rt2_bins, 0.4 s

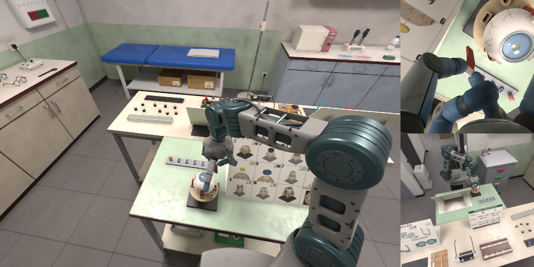R 439 182 178, 9 -1 -100, 19 98 1, 10, tips 0 -13 157, 126 0 136, 0 16 159, 24 0 98. Base. Camera 21 177 733, 71 12 -69, 17 -99 0

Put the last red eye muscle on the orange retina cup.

0 117 122 131 128 124 188 255 128 128 128 128 128 128 128 128 128 128 128 128 128 128 128
